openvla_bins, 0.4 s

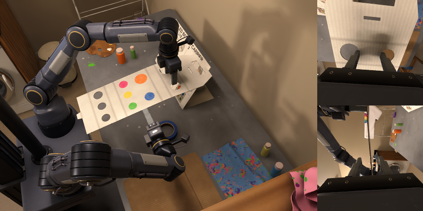R -40 38 1036, -37 -73 58, 19 55 81, 45. L 48 -116 1116, 8 59 80, 37 73 -58, 56. Base. Camera 1250, -8 -60 -80

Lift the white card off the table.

116 104 148 128 128 128 104 128 128 128 128 128 128 106 128 128 128
